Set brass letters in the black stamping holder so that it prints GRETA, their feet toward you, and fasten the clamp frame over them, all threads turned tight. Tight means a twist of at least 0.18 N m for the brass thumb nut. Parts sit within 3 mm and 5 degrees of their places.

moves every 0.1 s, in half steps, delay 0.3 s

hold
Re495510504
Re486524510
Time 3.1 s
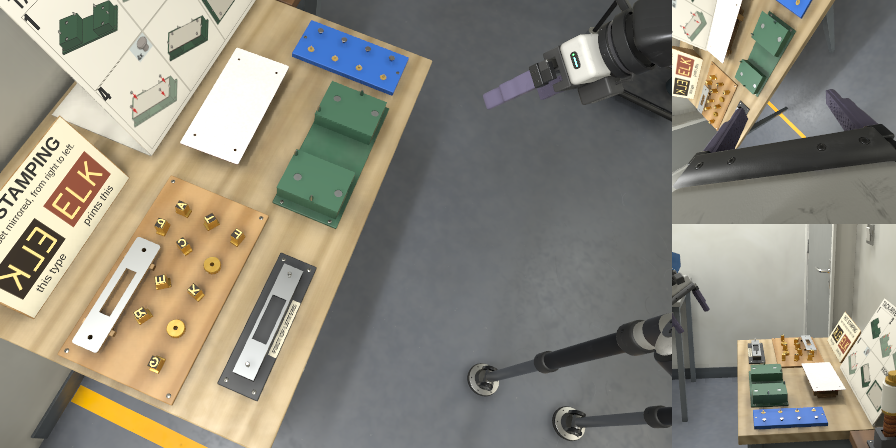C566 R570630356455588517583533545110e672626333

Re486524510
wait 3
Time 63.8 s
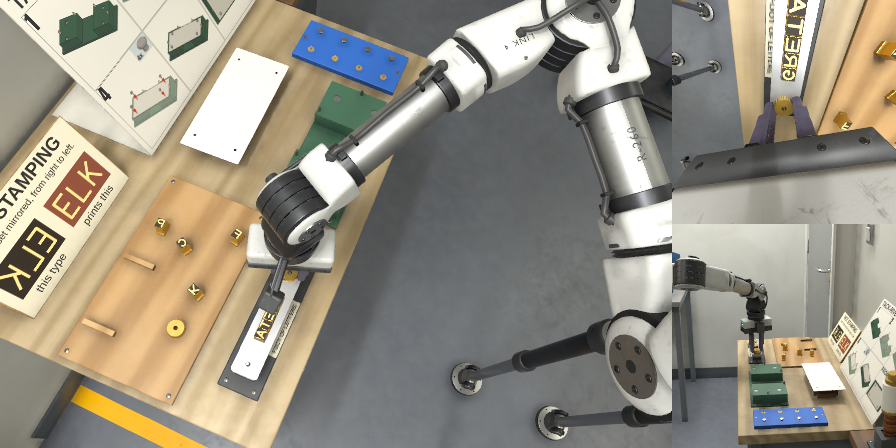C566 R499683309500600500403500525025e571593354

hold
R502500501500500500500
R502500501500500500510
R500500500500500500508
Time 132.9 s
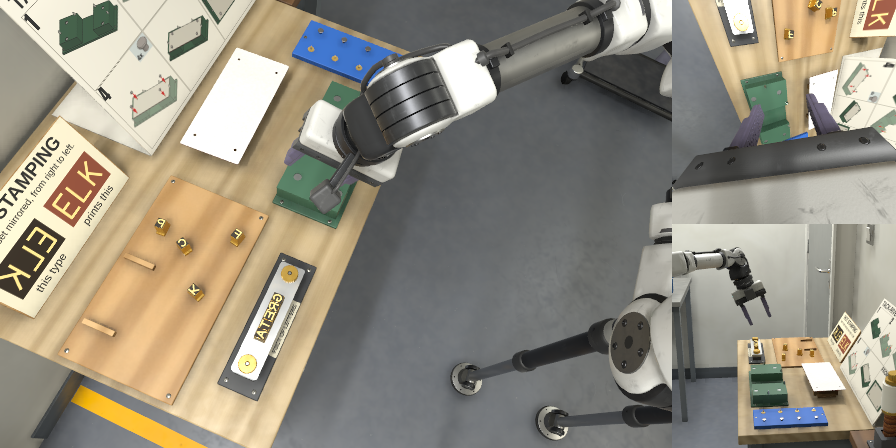C566 R505645333469592522409464521060e607587355

hold
hold
hold
hold
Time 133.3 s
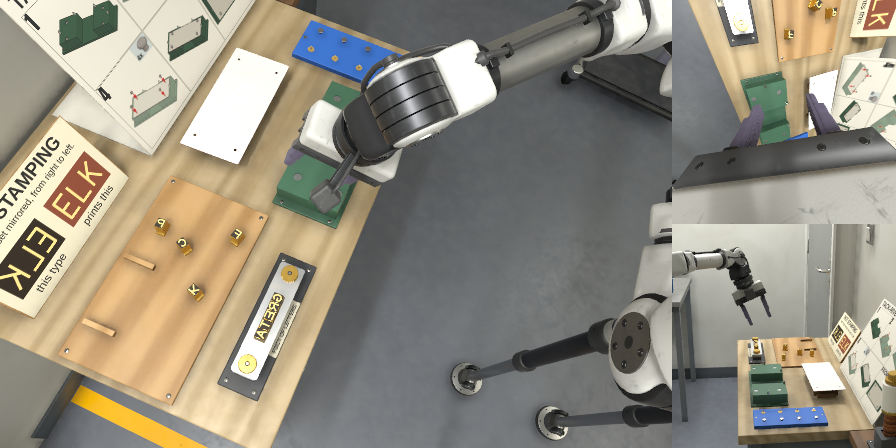C566 R505645333469592522409464521060e607587355

done
